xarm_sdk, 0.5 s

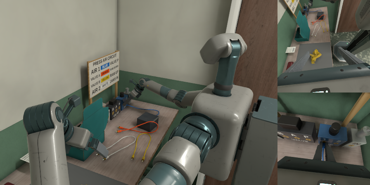R 851 -517 860, 58 11 -81, 17 -99 -1, 12. L 367 386 1186, 16 -62 -77, -97 -26 0, 128. Base. Camera -88 813 1649, 48 -78 -39, -84 -54 5
right.set_servo_cartesian([850.6, -516.8, 860.1, -179.3, -35.9, 9.4])
right.set_gripper_position(81)
left.set_servo_cartesian([367.0, 386.0, 1185.8, 179.9, -40.1, -75.0])
left.set_gripper_position(850)
base.move(0.0, 0.0, 0.0)

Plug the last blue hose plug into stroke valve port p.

right.set_servo_cartesian([847.5, -516.5, 861.4, -179.1, -35.4, 9.3])
right.set_gripper_position(188)
left.set_servo_cartesian([366.6, 386.2, 1185.8, 179.9, -40.1, -75.1])
base.move(-0.6, 0.1, -0.1)
